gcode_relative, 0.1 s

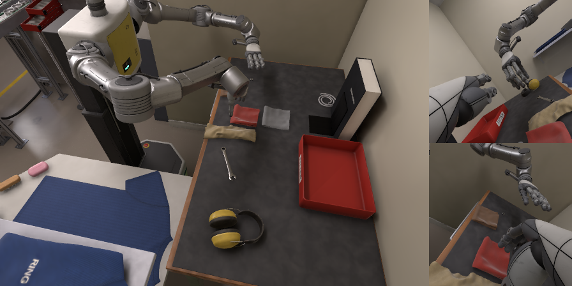R 629 -122 1102, -6 0 -100, 17 98 -1, 84, tips 10 1 134, 25 101 135, 7 101 135, -12 101 132. L 680 118 1094, 13 -60 -79, -18 77 -61, 40, tips 30 -104 102, 29 -155 105, 5 -166 110, -19 -157 105. Base. Camera 700 -897 1820, -12 61 -78, 98 19 -1

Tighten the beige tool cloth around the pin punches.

T1 G91 G1 X-2.5 Y-0.9 Z1.4
T2 G91 G1 X-2.5 Y-0.8 Z1.7 A-0.1 B-0.2 C0.0 S39.8
M100 (base) -16.2 -6.5 0.0
